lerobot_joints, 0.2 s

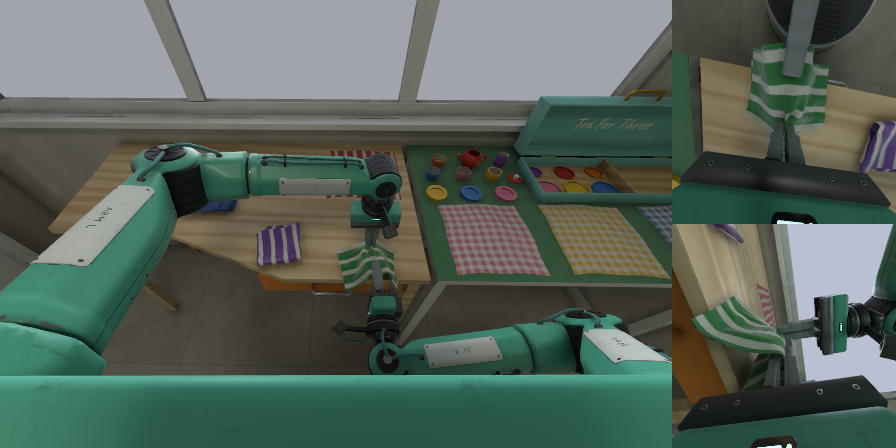R joints 33 35 -99 123 -61 -95 5, 438 -97 825, 100 0 -2, 2 1 100, 3. L joints 78 6 -96 87 80 -83 -98, 524 -91 822, -4 0 -100, 0 100 0, 4. Torso joints 611. Base. Head 0 52. Camera 130 -1 1395, 61 0 -79, 0 -100 0
{"right_j1.pos": 32.9, "right_j2.pos": 34.7, "right_j3.pos": -99.0, "right_j4.pos": 122.6, "right_j5.pos": -60.9, "right_j6.pos": -95.3, "right_j7.pos": 5.0, "right_grip.pos": 3, "left_j1.pos": 77.9, "left_j2.pos": 5.8, "left_j3.pos": -95.9, "left_j4.pos": 86.8, "left_j5.pos": 80.5, "left_j6.pos": -82.6, "left_j7.pos": -97.8, "left_grip.pos": 3, "t1.pos": 611.2, "forward.pos": 0.0, "left.pos": 0.0, "turn_left.pos": 0.0, "pan.pos": -0.1, "tilt.pos": 52.0}

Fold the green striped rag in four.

{"right_j1.pos": 34.5, "right_j2.pos": 35.0, "right_j3.pos": -98.4, "right_j4.pos": 126.1, "right_j5.pos": -58.3, "right_j6.pos": -96.4, "right_j7.pos": 2.1, "right_grip.pos": 4, "left_j1.pos": 79.5, "left_j2.pos": 5.9, "left_j3.pos": -94.6, "left_j4.pos": 87.4, "left_j5.pos": 81.8, "left_j6.pos": -84.2, "left_j7.pos": -97.6, "left_grip.pos": 0, "t1.pos": 611.9, "forward.pos": 0.0, "left.pos": 0.0, "turn_left.pos": 0.0, "pan.pos": -0.1, "tilt.pos": 52.0}
